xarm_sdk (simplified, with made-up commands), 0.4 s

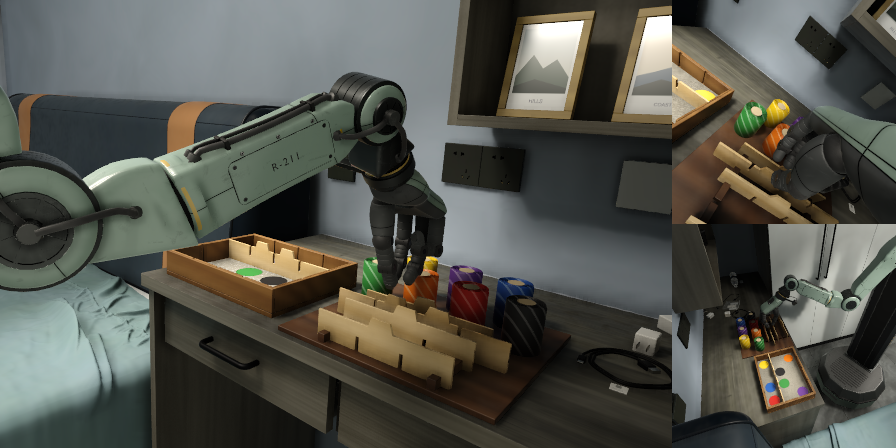R 593 -368 98, 4 -1 -100, 92 -38 4, 12, tips 19 41 149, 31 72 150, 8 72 150, -13 49 80. Camera -85 -465 311, 94 27 -21, 29 -96 6
arm.set_servo_cartesian([592.7, -368.0, 98.3, 177.7, -0.1, 67.5])
arm.set_gripper_position(87)
arm.move_thumb(19.2, 40.7, 148.7)
arm.move_index(31.0, 71.7, 149.6)
arm.move_middle(8.2, 71.6, 149.9)
arm.move_ring(-13.4, 48.6, 79.6)

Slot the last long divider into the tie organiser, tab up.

arm.set_servo_cartesian([595.1, -366.1, 86.0, 177.7, -0.2, 67.6])
arm.set_gripper_position(91)
arm.move_thumb(19.2, 40.8, 148.6)
arm.move_index(31.1, 71.8, 149.6)
arm.move_middle(8.2, 71.7, 149.9)
arm.move_ring(-13.6, 48.8, 79.3)
